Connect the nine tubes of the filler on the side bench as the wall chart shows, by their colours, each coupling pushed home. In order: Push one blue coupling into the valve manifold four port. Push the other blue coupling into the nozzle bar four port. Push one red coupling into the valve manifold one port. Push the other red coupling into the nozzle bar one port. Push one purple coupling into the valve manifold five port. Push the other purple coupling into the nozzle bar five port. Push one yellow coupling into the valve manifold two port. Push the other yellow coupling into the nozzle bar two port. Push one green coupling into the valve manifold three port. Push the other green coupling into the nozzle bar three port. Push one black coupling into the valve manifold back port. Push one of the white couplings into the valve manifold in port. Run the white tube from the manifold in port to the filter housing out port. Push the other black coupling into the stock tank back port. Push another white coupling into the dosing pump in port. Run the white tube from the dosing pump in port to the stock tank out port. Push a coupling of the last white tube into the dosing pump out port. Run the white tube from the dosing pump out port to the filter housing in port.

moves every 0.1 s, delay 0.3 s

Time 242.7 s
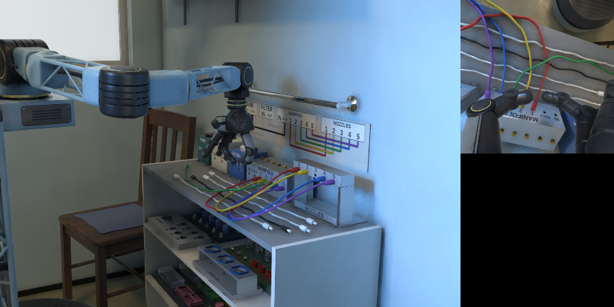C513 R500600663501600500433501574015t500480658i530625657m500518660r470624657e432533570

R470501546500482501500e519501523
R471501547500482501500e521502528
R472502547500482501500e521502529
R472503547501483501500e521502533
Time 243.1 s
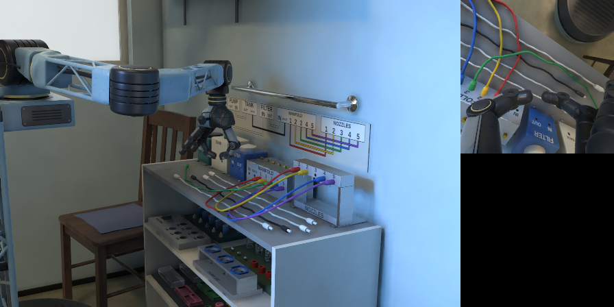C513 R485599682500600500417500555015t500480658i530625657m500518660r470624657e437533575

R473503547501484501500e520503533
R473503547501484500500e520503537
R474504547500485500500e520504539
R475506547500486501500e519506542
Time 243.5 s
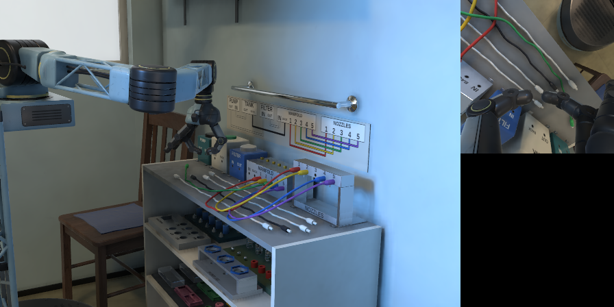C513 R473600702500600500405500531015t500480658i530625657m500518660r470624657e447533588

R475508547501486502500e517506544
R477514544501488501500e514508543
R481525538501493501500e509517537
R487531528501497501500e505518528
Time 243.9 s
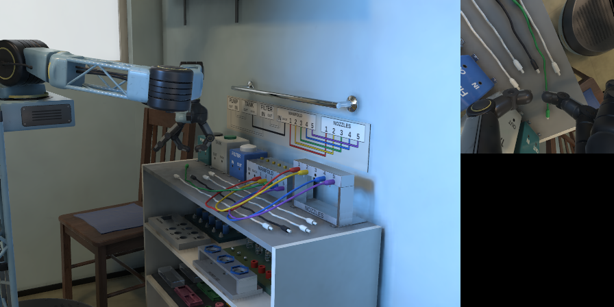C513 R463602723499600500400499509015t500480658i530625657m500518660r470624657e456535606

R494529516501499500500e501517515
R499520506e499513505
R500509501
hold
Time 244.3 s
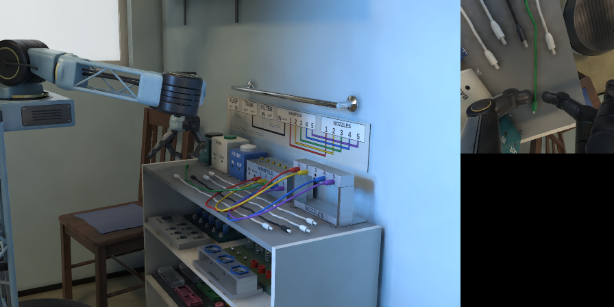C513 R456613738498600500400498499015t500480658i530625657m500518660r470624657e461540622

hold
hold
hold
hold
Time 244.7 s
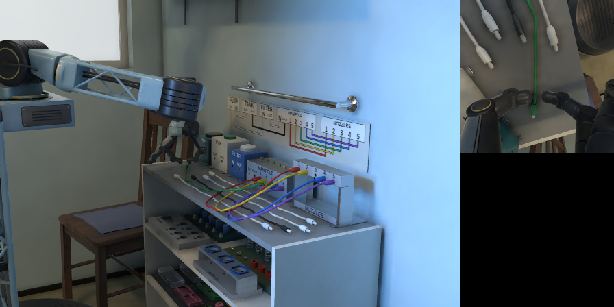C513 R456617739498600500400498499015t500480658i530625657m500518660r470624657e461544624

hold
R500500499
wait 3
R501502509
R501505518499499500500
R501509520
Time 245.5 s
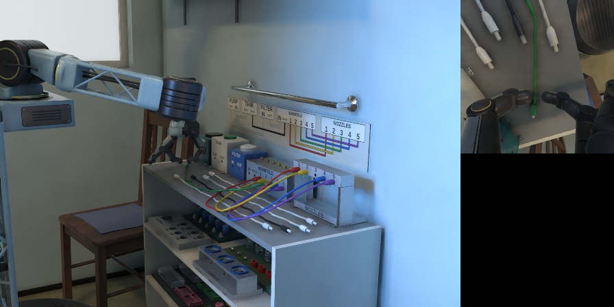C513 R456617739498600501400498499015t500480658i530625657m500518660r470624657e461544623

R500511516
R500512510
R500512506e499509505
R501510502e498509501
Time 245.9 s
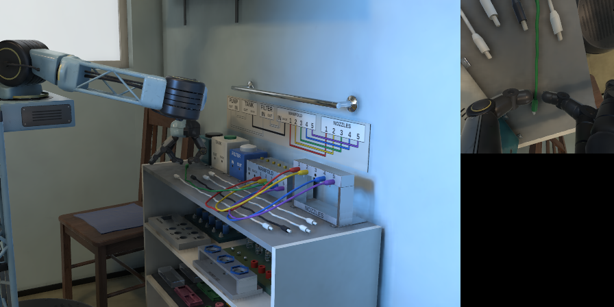C513 R456619745498600499400498498015t500480658i530625657m500518660r470624657e462544630

R500507500
hold
R500501500
Rt500502500m500498500
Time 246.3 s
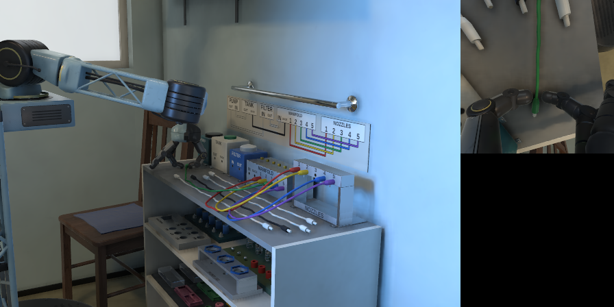C513 R456624748498600499400498498015t500480658i530625657m500518660r470624657e462547633

Rt500505500m500495500
Rm500495500
Rt500504500m500495500
Rt500503500m500495500
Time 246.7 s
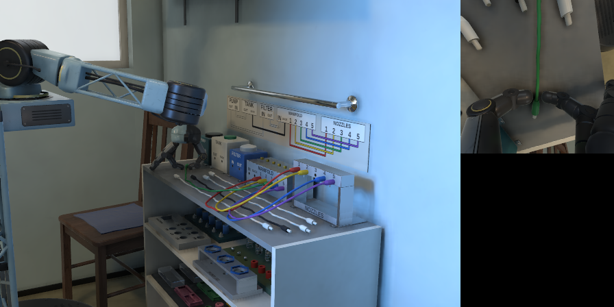C513 R456625748498600500400498498013t500481657i530625657m500517660r470624657e462548633

Rt500503500m500495500
Rt500504500m500495500
Rt500504500m500495500
Rt500505500m500494499
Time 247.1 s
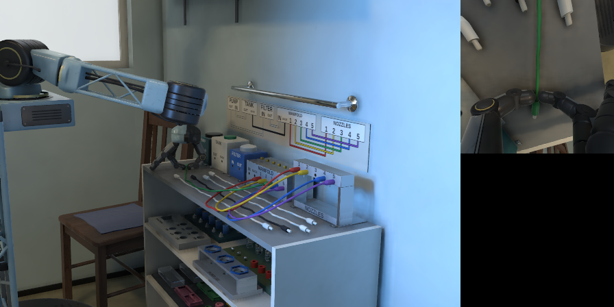C513 R456625748498600500400498498003t500485658i530625657m500511660r470624657e462548633

Rt500507496i500497503m500488493r500497502
Rt500514490i500493506m500477484r500493506
Rt500519486i500493506m500470476r500492506
R499499500i500492506m500472478r500492506
